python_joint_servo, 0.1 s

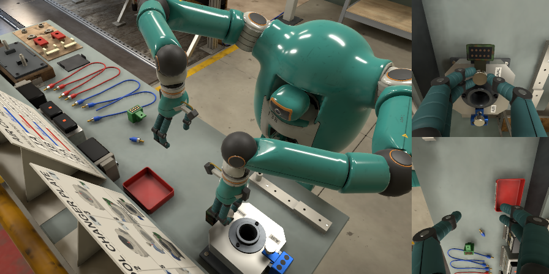R joints 106 68 -77 104 106 -91 62, 459 -191 186, 0 0 -100, 100 -3 0, 69, tips 0 -44 146, 12 43 147, -12 43 147. L joints 99 38 -71 80 -88 93 -122, 524 54 116, 0 1 -100, -100 9 0, 17, tips 0 18 145, 12 -16 147, -12 -15 146. Torso joints 466. Base. Camera 890 249 803, -55 -43 -72, -64 77 4
right.servo_j([1.859, 1.180, -1.338, 1.814, 1.848, -1.591, 1.078])
right.gripper.move(0.069)
right.move_thumb(0.000, -0.044, 0.146)
right.move_index(0.012, 0.043, 0.147)
right.move_middle(-0.012, 0.043, 0.147)
left.servo_j([1.735, 0.664, -1.232, 1.397, -1.544, 1.630, -2.132])
left.gripper.move(0.017)
left.move_thumb(0.000, 0.018, 0.145)
left.move_index(0.012, -0.016, 0.147)
left.move_middle(-0.012, -0.015, 0.146)
torso.move(0.466)
base.move(0.000, 0.000, 0.000)

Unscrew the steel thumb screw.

right.gripper.move(0.070)
left.servo_j([1.737, 0.665, -1.235, 1.400, -1.546, 1.627, -1.655])
left.gripper.move(0.002)
left.move_thumb(0.000, 0.001, 0.139)
left.move_index(0.012, -0.001, 0.141)
left.move_middle(-0.012, -0.004, 0.142)
